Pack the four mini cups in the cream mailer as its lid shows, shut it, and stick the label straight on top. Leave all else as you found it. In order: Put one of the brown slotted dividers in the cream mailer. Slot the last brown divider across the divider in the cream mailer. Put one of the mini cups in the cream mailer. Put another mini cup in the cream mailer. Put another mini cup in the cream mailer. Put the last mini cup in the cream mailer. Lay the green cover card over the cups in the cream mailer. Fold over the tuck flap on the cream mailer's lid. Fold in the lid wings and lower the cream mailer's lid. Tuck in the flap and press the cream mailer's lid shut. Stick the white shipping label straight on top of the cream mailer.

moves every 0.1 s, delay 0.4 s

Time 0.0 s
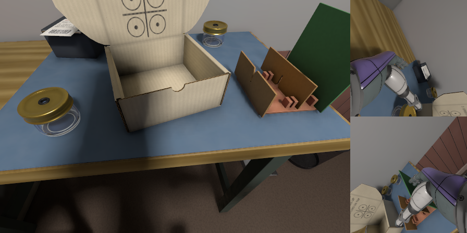C548 R577523312409524533540533586096t515488623i521606624m504606625r487607622e613572242 L408528293564511576575467442096t515512623i521394624m504394625r487393622e390545173

hold
R500498500 L500498500
R500492499e502491496 L500492500e500506505
R500485499e503483494 L500485499e499506509
R500478499e504476494 L500478499501500500500e499501510
R500474500500500500500e505473496 L500474500e497496511
R500472500501500500500e505471497 L500472500e497492512
R500475500e503475497 L500475500e497489509
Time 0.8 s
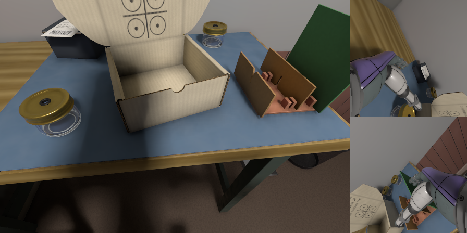C548 R577522313409524533540532586096t515488623i521606624m504606625r487607622e614571242 L408528294564510576575468442096t515512623i521394624m504394625r487393622e390550176

R500478500e502477498 L500478500e498488507
R500478500e502477498 L500479500e499487506
R500478500e501477498 L500478500e499487506
R500479500e501478497 L500478500e500486505
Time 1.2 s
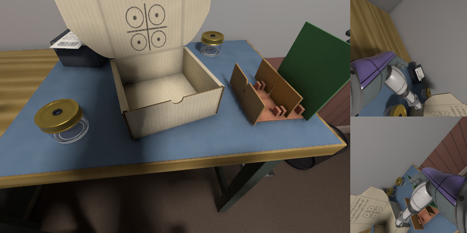C548 R577520314409524533540532586096t515488623i521606624m504606625r487607622e615570242 L408526295564510576575468442096t515512623i521394624m504394625r487393622e389556181

R500478500e501477497 L500477500e500486506
R500477500e501475497 L500477500e500485506
R500477500e501475497 L500477500e500485507
R500479500e501476496 L500479500e501487507
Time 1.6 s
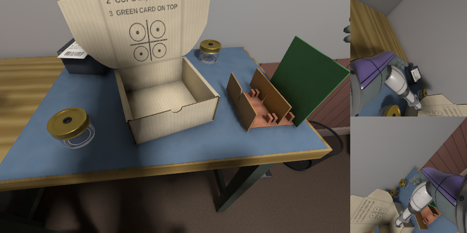C548 R576520317409524533540532586096t515488623i521606624m504606625r487607622e616568243 L408525297564510576575468442096t515512623i521394624m504394625r487393622e388559187

R500484501e499480494 L500484501e503490506
R500491501499500500500e498486494 L500492501e505495505
R500499501e499494496 L500499501499500500500e504501504
Le501503504
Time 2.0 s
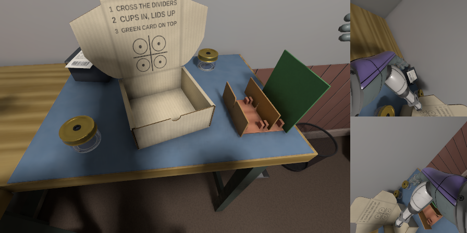C548 R576521319409524533540532586096t515488623i521606624m504606625r487607622e616567245 L407526300564510576575468442096t515512623i521394624m504394625r487393622e388563192

hold
R500498500
hold
hold
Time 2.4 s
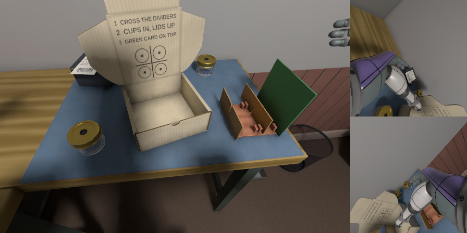C548 R576524321409524533540533586096t515488623i521606624m504606625r487607622e615569244 L407529302564511576575467442096t515512623i521394624m504394625r487393622e389567195

Li499500500m500513500r500505501
Li496500500m500539491r500528499
Li495500500m501555468r501559478
Li496500500m502544454r502557452
Lm502520462r504531449
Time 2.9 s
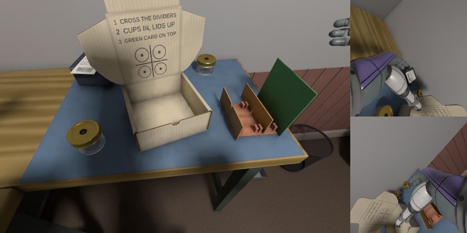C548 R576524321409524533540533586096t515488623i521606624m504606625r487607622e615569245 L407529302564511576575467442096t515512623i521394624m504394625r487393622e389567196

Lm501505481
Lr500501492
Lr500500497
hold
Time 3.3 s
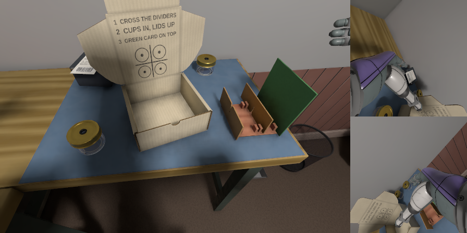C548 R576524321409524533540533586096t515488623i521606624m504606625r487607622e615569245 L407529302564511576575467442072t515512623i516395624m505455586r490459586e389567196

L502500502500501501500
L505501504500503503500e498500505
L510502507500506506500e497501509
L515503510501508509500e496501513
L519504512501511511500e495500517
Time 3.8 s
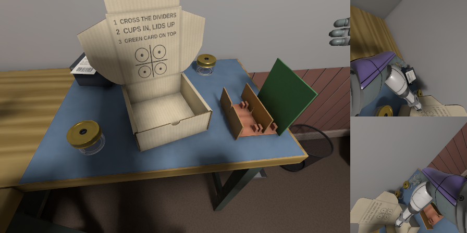C548 R576524321409524533540533586096t515488623i521606624m504606625r487607622e615569245 L407529302564511576575467442072t515512623i516395624m506457575r490460566e389567196

L523506514501513514500e494499521
L527506515501515517500e493497524
L530508516502517520500e492494524
L532509516503519522500e492492527
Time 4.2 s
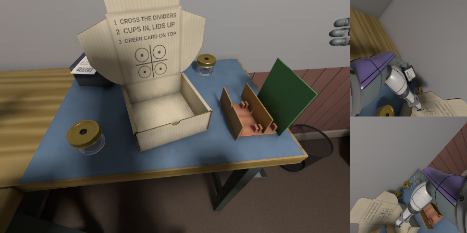C548 R576524321409524533540533586096t515488623i521606624m504606625r487607622e615569245 L412530305569517570572475435071t515512623i516395624m506457575r490460566e387567201

L532511515503520524500e492491527
L530512513504520526500e493488527
L528513511505520528500e493485526
L525515510505520529500e492484523
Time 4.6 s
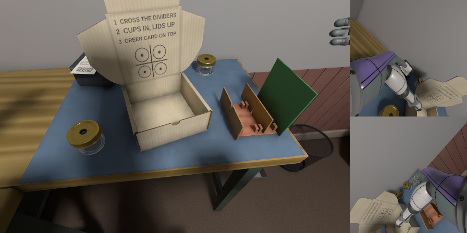C548 R576523321409524533540533586096t515488623i521606624m504606625r487607622e615569245 L422533310576531557562490422071t515512623i516395624m506457575r490460566e385566208

L521517508505520530500e493481522
L515518507505520530500e493479518
L509519506505519529500e494479514
L504519505505518528500e495480512
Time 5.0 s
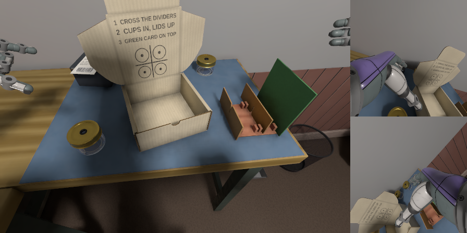C548 R576524321409524533540533586096t515488623i521606624m504606625r487607622e615569245 L435539315574556537537513408071t515512623i516395624m506457575r490460566e382561219

L499518504505516526500e495480507
L495518503504515524500e495480504
L491516502503513522500e496482502
L489514501503512520500e497485501
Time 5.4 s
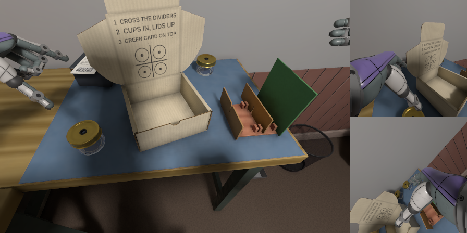C548 R576524321409524533540533586096t515488623i521606624m504606625r487607622e615569245 L441549318549584523496529404071t515512623i516395624m506457575r490460566e379551228

L489512501502510517500e498487501
L489510501502508514500e498489499
L490507500501506511500e499491499
L492506500501505508500e499493498
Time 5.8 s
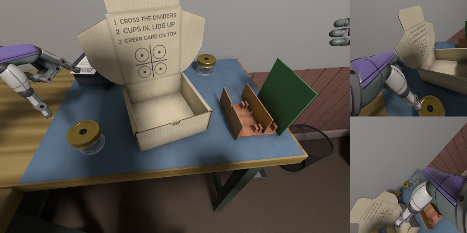C548 R576524321409524533540533586096t515488623i521606624m504606625r487607622e615569245 L437556319523595521467528410071t515512623i516395624m506457575r490460566e377543230

L496503500500503505500e499496500
L498502500500502503500
hold
hold
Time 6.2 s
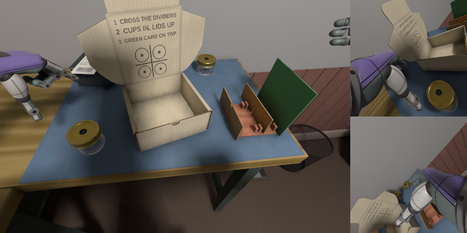C548 R576524321409524533540533586096t515488623i521606624m504606625r487607622e615569245 L432560319507597521453522415071t515512623i516395624m506457575r490460566e376539229

hold
hold
Rr500498500
Ri501500500m501500500r500475500
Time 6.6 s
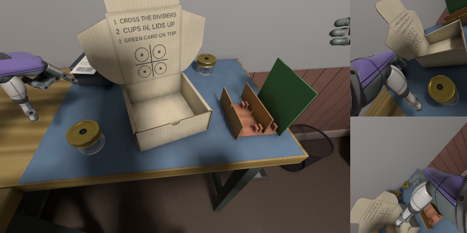C548 R576523321409524533540533586096t515488623i521606624m504606625r487607622e615568245 L431561319504598521450521416071t515512623i516395624m506457575r490460566e376539229

Ri502500500m502500500r501445484
Ri502500500r502443458
Rr502465447
Rr501491467
Rr501499486
Rr501500496
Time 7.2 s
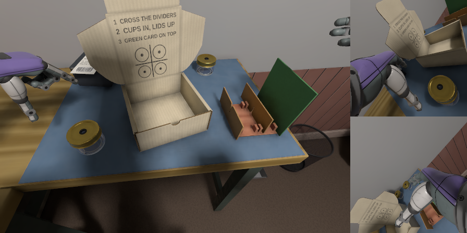C548 R576523321409524533540533586096t515488623i523605624m506606625r488550602e615569245 L431561319504598521450521416071t515512623i516395624m506457575r490460566e376539229

hold
R497498500500499501500
R490493502501497505500
R480486503502495509500
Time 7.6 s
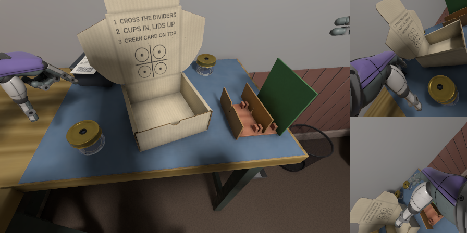C548 R576523321409524533540533586096t515488623i523606624m506606625r490541567e615569245 L431561319504598521450521416071t515512623i516395624m506457575r490460566e376539229

R470479503502492514500e501495508
R462473502501489519500e502493509
R457467499500487524500e501492512
R454462497497484529500e500492515
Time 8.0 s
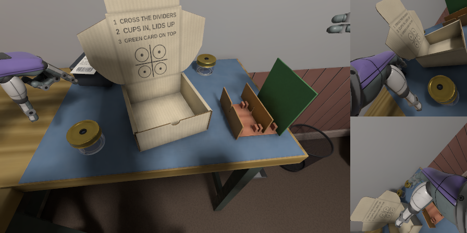C548 R572520322406518530535534587096t515488623i523606624m506606625r490541567e615568246 L431561319504598521450521416071t515512623i516395624m506457575r490460566e376539229

R454458494493482533500e501490516
R456455493489481537500e501488516
R462455493483481540500e501487516
R470457496478481541500e501486515
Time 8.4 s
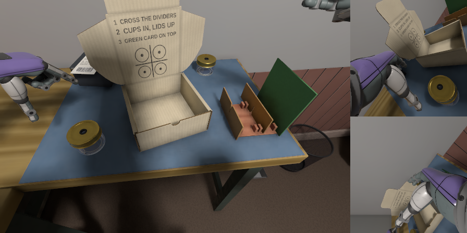C548 R554507321402488513507541591096t515488623i523606624m506606625r490541567e616565251 L431561319504598521450521416071t515512623i516395624m506457575r490460566e376539230

R478462503472481542500e501484514
R487469512469483540500e502483512
R494477521465484540500e502482511
R500489528463487538500
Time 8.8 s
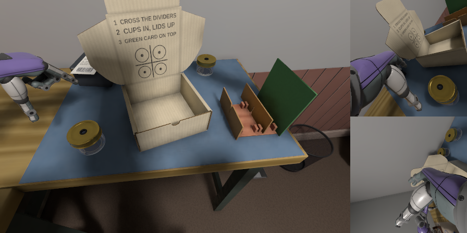C548 R539487318421439497458550576096t515488623i523606624m506606625r490541567e617558258 L431561319504598521450520416071t515512623i516395624m506457575r490460566e376539230

R505499534462491536500
R509510537463494532500
R512518537465497529500
R514524535468500527500
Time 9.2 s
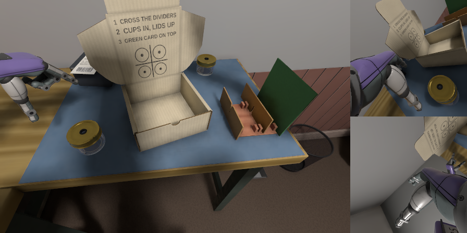C548 R538476327464409522418541539096t515488623i523606624m506606625r490541567e617552262 L431561319504598521450521416071t515512623i516395624m506457575r490460566e376539229

R515527531471502524500e502488501
R514527525476503519500e503489499
R513524519481503515500e502490499
R510520513486503511500e502494499
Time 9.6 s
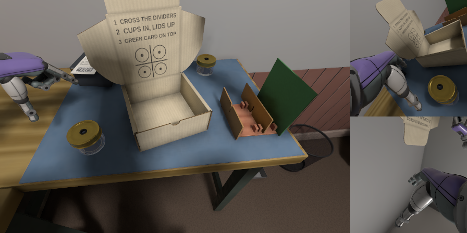C548 R544483343500423564403515519096t515488623i523606624m506606625r490541567e618546264 L431561319504598521450521416071t515512623i516395624m506457575r490460566e376539229

R506513508491502506500e501496499
R503506503495501503500e500498500
Re500498500
hold
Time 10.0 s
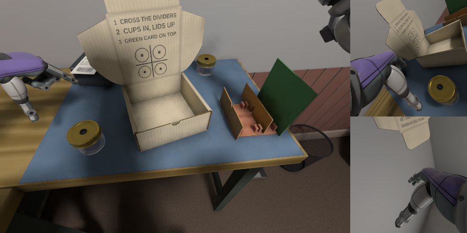C548 R549493352517444581402499520096t515488623i523606624m506606625r490541567e619543264 L431561319504598521450521416071t515512623i516395624m506457575r490460566e376539229

hold
R498510496493499500500t500501500i500497501m500499500
R498520491485497501500t500506501i500490501m500493500
R498524488481496501500t500511501i500486501m500488500
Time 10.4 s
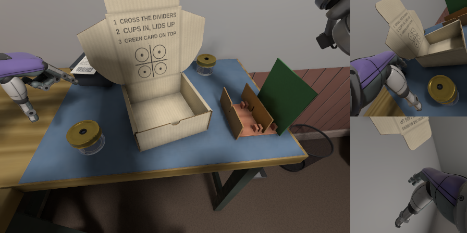C548 R550495353521450584402496522096t515488623i523606624m506606625r490541567e619542263 L431561319504598521450521416071t515512623i516395624m506457575r490460566e376539229

R498524489480496501500t500515501i500488500m500488500
R497525489480496501500t500512500i501489500m500488500
R497525490480496501500t500512500i501489500m500488500
R498525490480496502500t500513500i500489500m500488500
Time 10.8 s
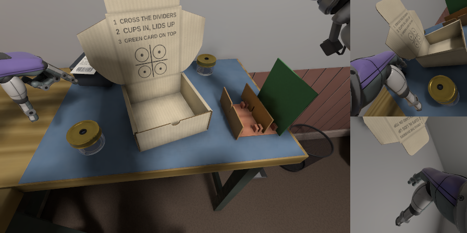C548 R550502351518464592402499519088t515494624i523595626m506599625r490541567e622536259 L431561319504598521450521416071t515512623i516395624m506457575r490460566e376539230

R498525490480496502500t500512500i500489500m500488500
R497525490480496502500t500510500i500488500m500488500
R497524490480496501500t500509500i500487500m500488500
R498524491479496501500t500509500i500494500m500488500
